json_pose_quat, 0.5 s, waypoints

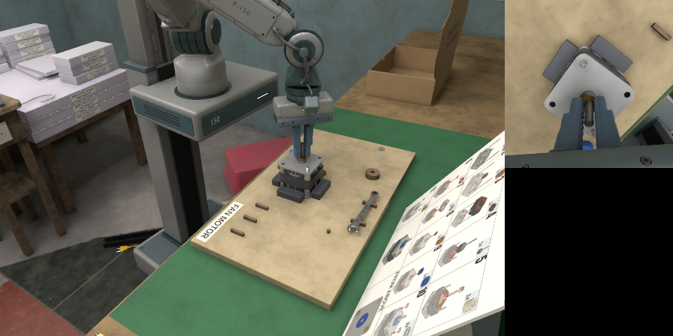R 483 -110 109, 0 0 -100, -65 -76 0, 11. Camera 890 -704 545, -57 61 -55, 75 65 -5
{"arm": {"position": [0.483, -0.110, 0.109], "rotation": [0.000, 0.939, -0.344, 0.001], "gripper": 0.011}}

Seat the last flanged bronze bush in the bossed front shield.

{"arm": {"position": [0.482, -0.110, 0.088]}}
